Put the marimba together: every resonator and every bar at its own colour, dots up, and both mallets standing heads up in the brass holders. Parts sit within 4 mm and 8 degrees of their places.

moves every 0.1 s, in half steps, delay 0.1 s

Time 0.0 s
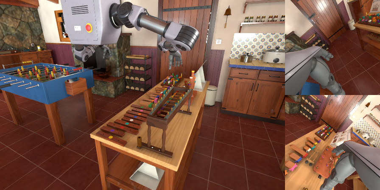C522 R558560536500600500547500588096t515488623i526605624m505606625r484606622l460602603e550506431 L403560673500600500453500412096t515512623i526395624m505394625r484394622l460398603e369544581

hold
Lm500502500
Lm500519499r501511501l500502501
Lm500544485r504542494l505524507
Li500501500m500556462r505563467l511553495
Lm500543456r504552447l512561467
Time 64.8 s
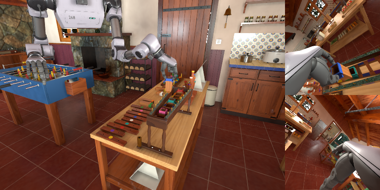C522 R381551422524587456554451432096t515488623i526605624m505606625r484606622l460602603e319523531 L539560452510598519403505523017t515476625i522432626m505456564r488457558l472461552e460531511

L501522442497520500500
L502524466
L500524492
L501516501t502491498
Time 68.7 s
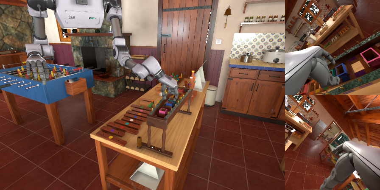C522 R381551422524587456554451432096t515488623i526605624m505606625r484606622l460602603e319523530 L539583448509599512404505528025t515481624i523426626m505457573r489460565l473462559e461533515

L505490606493472498500
L506500614493468498500
L506502614493468498500
L506500611493470498500
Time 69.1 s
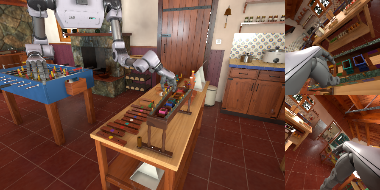C522 R381551422524587456554451432096t515488623i526605624m505606625r484606622l460602603e319523530 L540581469508599508401508507025t515481624i523426626m505457574r489460566l473462559e459539532

L506500614493468498500
L506502611492468497500
L505502609492468497500
L506504611493470498500
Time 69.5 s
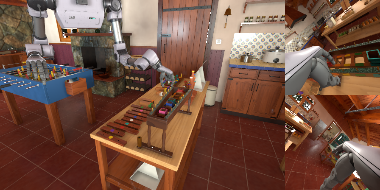C522 R381551422524587456554451432096t515488623i526605624m505606625r484606622l460602603e319523530 L542581493509600503402509483025t515481624i523426626m505457574r489460566l473462559e460541552

L508508612493468498500
L506512611493468498500
L504518608493470498500
L504524608492468497500
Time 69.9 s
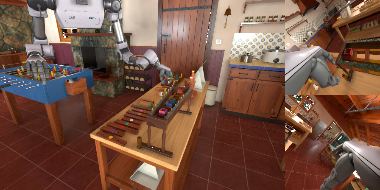C522 R381551422524587456554451432096t515488623i526605624m505606625r484606622l460602603e319523530 L543583517510599499408509461025t515481624i523426626m505457574r489460566l473462559e464537574

L505528606492468497500
L505534604493468498500
L505540604493470498500
L504546599490470498500
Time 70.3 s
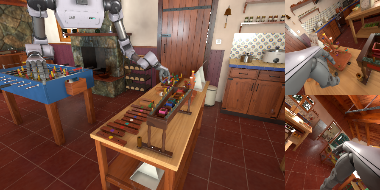C522 R381551422524587456554451432096t515488623i526605624m505606625r484606622l460602603e319523530 L544591542513599495422507438025t515481624i523426626m505457574r489460566l473462559e468528592

L503548598490468498500
L504552599493468498500
L504552596493470498500
L503554595492470497500
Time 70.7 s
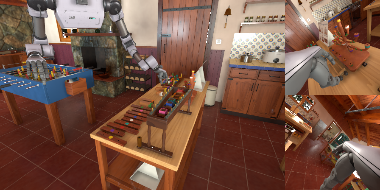C522 R381551422524587456554451432096t515488623i526605624m505606625r484606622l460602603e319523530 L545600560516598492436504423025t515481624i523426626m505457574r489460566l473462559e470522601

L504554596492470497500
L504554596492470497500
L504554594490470498500
L502554582493472498500
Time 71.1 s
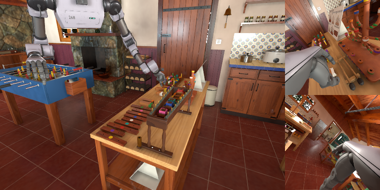C522 R381551422524587456554451432096t515488623i526605624m505606625r484606622l460602603e319523530 L547612581520597489455499411025t515481624i523426626m505457574r489460566l473462559e471519604

L503554565496478498500
L501552534497488500500
L499542514
L497526503
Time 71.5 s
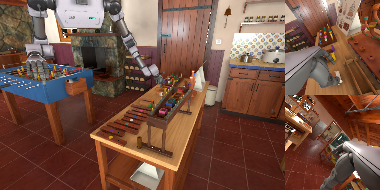C522 R381551422524587456554451432096t515488623i526605624m505606625r484606622l460602603e319523531 L547624592522597488467496406025t515481624i523426626m505457574r489460566l473462559e471523598

L500512500
L500504500
hold
hold
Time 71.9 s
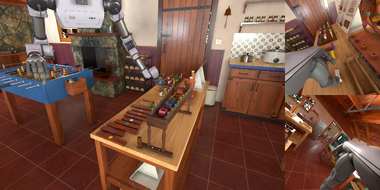C522 R381551422524587456554451432096t515488623i526605624m505606625r484606622l460602603e319523531 L547626593522597488467496406025t515481624i523426626m505457574r489460566l473462559e471525596

L499510499
L499520499
L499532496
L497538497
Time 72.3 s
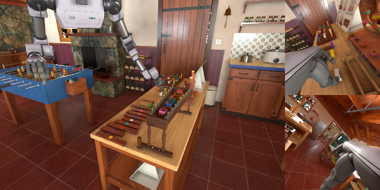C522 R381551422524587456554451432096t515488623i526605624m505606625r484606622l460602603e319523531 L547631592522597488467496406025t515481624i523426626m505457574r489460566l473462559e471527592

L497538497
L499532499
L500526500
L500518500
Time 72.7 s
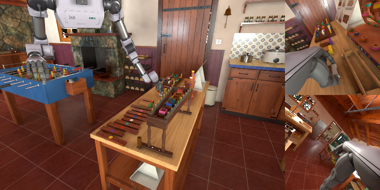C522 R381551422524587456554451432096t515488623i526605624m505606625r484606622l460602603e319523531 L547637592522597488467496406025t515481624i523426626m505457574r489460566l473462559e472531583

hold
L500502500
hold
Lt501498500i500502500
Lt500495500i499505500
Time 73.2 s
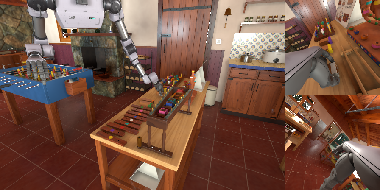C522 R381551422524587456554451432096t515488623i526605624m505606625r484606622l460602603e319523530 L547638592522597488467496406024t515481624i523426626m505457574r489460566l473462559e472532582

hold
Lt500495500i499506500
Lt500496500i499506500
Lt501498499i500503499
Lm500500498r500500499l500500499
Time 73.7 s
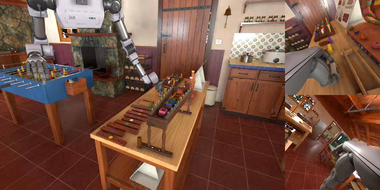C522 R381551422524587456554451432096t515488623i526605624m505606625r484606622l460602603e319523530 L547638592522597488467496406018t515477625i522432626m505457574r489460566l473462559e472532582

L499494501r500500498
L494486503t500498500m500500498
L488474508
L484466509
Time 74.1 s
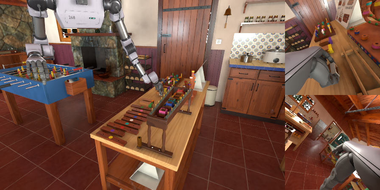C522 R381551422524587456554451432096t515488623i526605624m505606625r484606622l460602603e319523530 L546636592522597488467496406018t515477624i522431625m505457572r489460564l473462558e471530587

L483460511
L484460509
L485464508
L487472507
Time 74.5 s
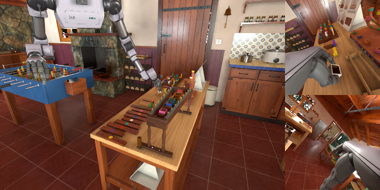C522 R381551422524587456554451432096t515488623i526605624m505606625r484606622l460602603e319523530 L542628594522597489467496406018t515477624i522432625m505457572r489460564l473462558e468524599

L491482502
L494490503
L499496501
hold
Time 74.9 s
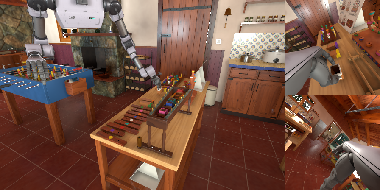C522 R381551422524587456554451432096t515488623i526605624m505606625r484606622l460602603e319523530 L540624595522597488467496406018t515477624i522432625m505457572r489460564l473462558e467522602

hold
L500488497500502500500t501493499i500505499m500500498r500500498l500499498
L499474490i500506499m500500497r500500497
L497460470500508500500t501493499i500506499m500500497l500500498
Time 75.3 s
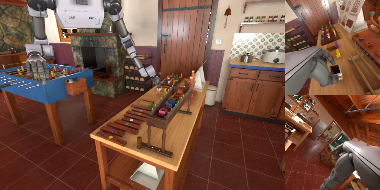C522 R381551422524587456554451432096t515488623i526605624m505606625r484606622l460602603e319523530 L540622595522597488467496406017t515476624i522432625m505457571r489460563l473462557e467520604

L495454445499516499500i500507499m500500497r500500497l500500498
L492450420499520499500t501493499m500500497l500500498
L493452409500522500500m500500497r500499498l500500498
L492454402499524501500r500499498l500499498
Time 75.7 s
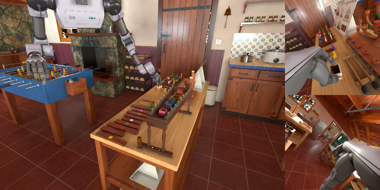C522 R381551422524587456554451432096t515488623i526605624m505606625r484606622l460602603e319523531 L539612582521597486456496410016t515476624i522432626m505457567r489460559l473462555e466518607

L492454402497526500500m500499498
L492454402499526499500
L490454403499524499500
L492454402497524500500
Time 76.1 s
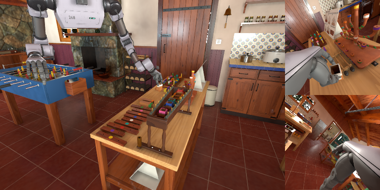C522 R381551422524587456554451432096t515488623i526605624m505606625r484606622l460602603e319523531 L536601558518597481439496421017t514476625i522432626m505456565r488459558l472461553e463521604

L491454405497526500500
L491454405499526499500
L491454405499524499500
L492454402497524500500
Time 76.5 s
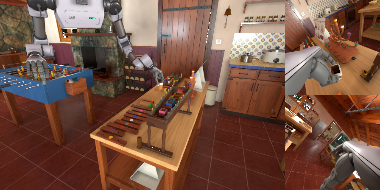C522 R381551422524587456554451432096t515488623i526605624m505606625r484606622l460602603e319523531 L534592540515596477427495432017t514476625i522432626m505456565r488459558l472461553e459528596

L492454402497526500500
L492452402500526500500
L490454403500524500500
L492454402499524499500
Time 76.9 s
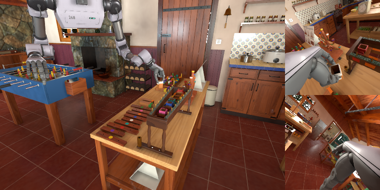C522 R381551422524587456554451432096t515488623i526605624m505606625r484606622l460602603e320523531 L532582519510596475415495447017t514476625i522432626m505456565r488459558l472461553e455536581

L491458405497524500500
L490458400497526500500
L492462399499526499500
L490468398499526499500
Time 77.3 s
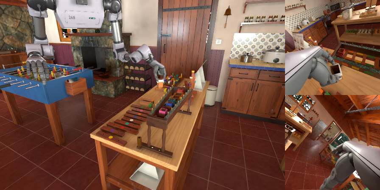C522 R381551422524587456554451432096t515488623i526605624m505606625r484606622l460602603e320523531 L530573498506596472407495464017t514476625i522432626m505456565r488459558l472461553e451541561

L490472398497524500500
L491478395497524500500
L491482392497526500500
L489486393499526499500
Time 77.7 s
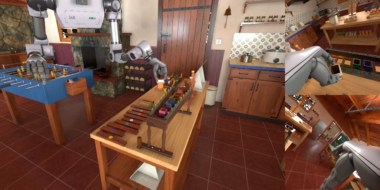C522 R381551422524587456554451432096t515488623i526605624m505606625r484606622l460602603e320523531 L528568475501596470402495481017t514476625i522432626m505456565r488459558l472461553e449541541

L489490393499526499500
L491494392497524500500
L492498393497524500500
L492500393499524499500
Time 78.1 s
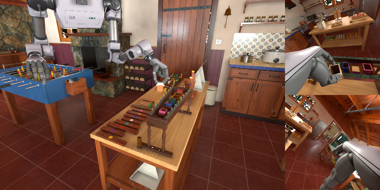C522 R381551422524587456554451432096t515488623i526605624m505606625r484606622l460602603e320523531 L525566452495595470400495500017t514476625i522432626m505456565r488459558l472461553e449537524

L491500405499522499500
L494500437497514500500
L498500480
hold
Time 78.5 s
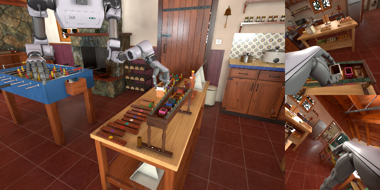C522 R381551422524587456554451432096t515488623i526605624m505606625r484606622l460602603e319523531 L524566435492595470401496513017t514476625i522432626m505456565r488459558l472461553e451534515

hold
hold
L503502489500502500500
L505504476501506499500
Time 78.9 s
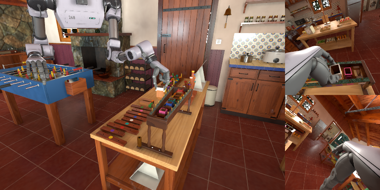C522 R381551422524587456554451432096t515488623i526605624m505606625r484606622l460602603e319523530 L524566434492595470401496515017t514476625i522432626m505456565r488459558l472461553e451534514

L508506458500510497500
L505508444500514497500
L501512439500514500500
L497512443500512500500
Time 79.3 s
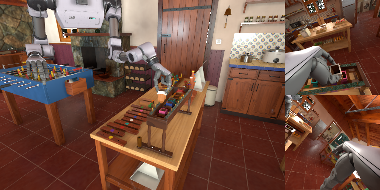C522 R381551422524587456554451432096t515488623i526605624m505606625r484606622l460602603e319523531 L525568424490595471403497523017t514476625i522432626m505456565r488459558l472461553e455530508

L492514450499512499500
L488512457497510500500
L487512463497508503500
L489512467499508501500
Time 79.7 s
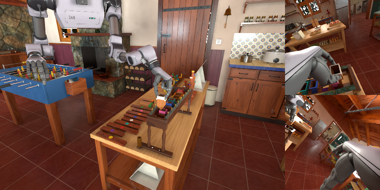C522 R381551422524587456554451432096t515488623i526605624m505606625r484606622l460602603e319523531 L522571414487595471405497530017t514476625i522432626m505456565r488459558l472461553e457527502

L494506478
L495504488
hold
hold
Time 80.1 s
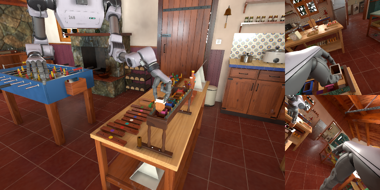C522 R381551422524587456554451432096t515488623i526605624m505606625r484606622l460602603e319523531 L521572411487595472405497532017t514476625i522432626m505456565r488459558l472461553e458525500

hold
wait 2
L500510500
L500522500
L499536501500498500500
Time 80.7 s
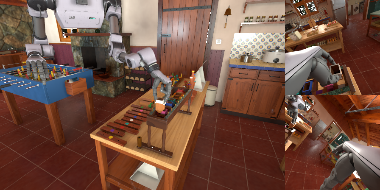C522 R381551422524587456554451432096t515488623i526605624m505606625r484606622l460602603e319523530 L521574411487595472405497532017t514476625i522432626m505456565r488459558l472461553e458525500

L499546501500496500500
L499552501
L501552501496498501500
L503540503486500505500
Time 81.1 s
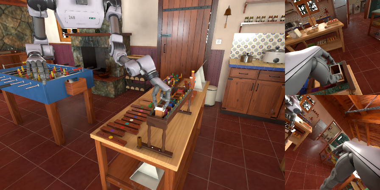C522 R381551422524587456554451432096t515488623i526605624m505606625r484606622l460602603e319523530 L521585411487595470405497530017t514476625i522432626m505456565r488459558l472461553e459525500

L501526504478500509500
L503518506477500510500
L503516503480500510500
L501518501487500507500
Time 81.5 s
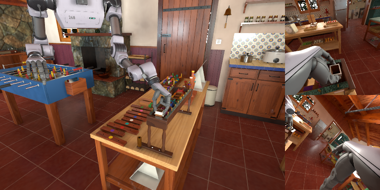C522 R381551422524587456554451432096t515488623i526605624m505606625r484606622l460602603e319523530 L521589412481588457405494531017t514476625i522432626m505456565r488459558l472461553e461528505

L500516500493500504500
L499514499
L500512500
L500508500
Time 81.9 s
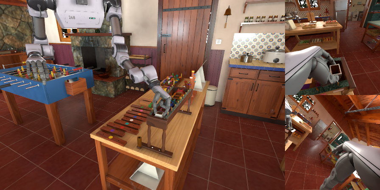C522 R381551422524587456554451432096t515488623i526605624m505606625r484606622l460602603e319523530 L521593411479586454405494531017t514476625i522432626m505456565r488459558l472461553e462528505

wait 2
Lt501494499i499506499r500499500l500500499
Lt501498500i500502500
Lt500501500i500499500r500501500l500500501
Lr500501500l500500501
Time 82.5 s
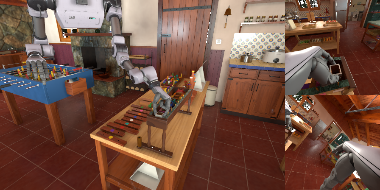C522 R381551422524587456554451432096t515488623i526605624m505606625r484606622l460602603e319523530 L521593412479586454405494531018t514476625i522431626m505456565r488458558l472461552e462528505

Lt500501500i500499500
Lt500502500i500499500
Lt500504500i500496500
Lt500507500i500494500m500501503r500500502l500501502
Lm500501506r500501505l500501504
Lt501508500i501493500m500500506r500501506l500501504
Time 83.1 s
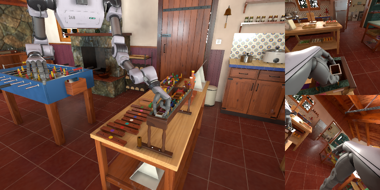C522 R381551422524587456554451432096t515488623i526605624m505606625r484606622l460602603e319523530 L521593411479586454405494531018t515477624i522430626m505456566r488459559l473461554e462528505

Lt501509500i501492500m500500506r500501505l500501504
Lr500500503
Lt500510500i501491500m500500503r500500502
Lt499510501i501490501
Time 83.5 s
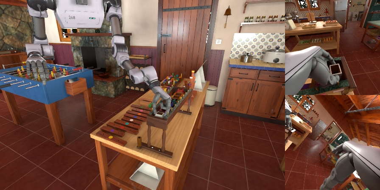C522 R381551422524587456554451432096t515488623i526605624m505606625r484606622l460602603e319523530 L521593412479586454405494531019t516477624i523430625m505457573r489460565l473463559e462528505

L500500500t499511501i501489501r500500501
L500490500
L499474501t498512501i501488501
L497450508499506499500
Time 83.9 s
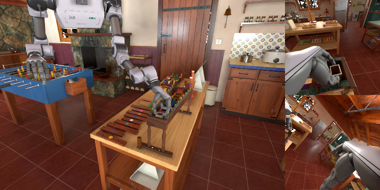C522 R381551422524587456554451432096t515488623i526605624m505606625r484606622l460602603e319523530 L521590412479586454405494531026t515482624i523424625m505456574r489460566l473463559e461528506

L493434520500514497500t499509500i501495500
L489452535502524496500t500502500
L486476550502532496500t501494500i500504500
L486494559502536496500i500505500
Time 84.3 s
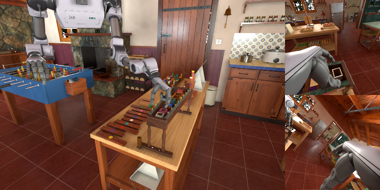C522 R381551422524587456554451432096t515488623i526605624m505606625r484606622l460602603e319523530 L519581419475587458411496546034t515487624i524420625m505456574r489460566l473463559e458533514

L485494557500538494500
L485494555500540494500t500497500i500505500
L486496556500540494500t500497500m500500499
L488496557502538496500t500501500i500501500m500500501
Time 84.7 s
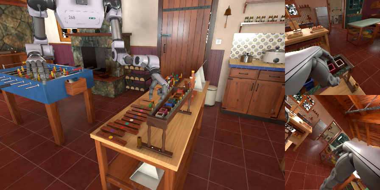C522 R381551422524587456554451432096t515488623i526605624m505606625r484606622l460602603e319523530 L516580430469588465425500566026t515482625i523425626m505456574r489460566l473463559e460537526

L486496559502538496500t500499500i500501500m500500501
L485496557500538494500m500500501
L485496557500538494500t500499500
L486496559502538496500
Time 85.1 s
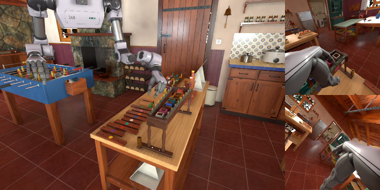C522 R381551422524587456554451432096t515488623i526605624m505606625r484606622l460602603e319523530 L512579444464590476449502586024t515481625i523427625m505456575r489460566l473463559e465539538

L488496557502538496500
L486496556500538497500
L485496557500538497500
L486496559502538496500
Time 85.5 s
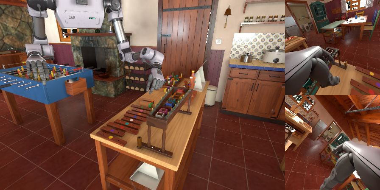C522 R381551422524587456554451432096t515488623i526605624m505606625r484606622l460602603e319523530 L509578455463592486471503596024t515481625i523427625m505456575r489460566l473463559e471539549

L485496560502538496500
L485496557500538494500
L485496557500538494500
L483498556502536496500
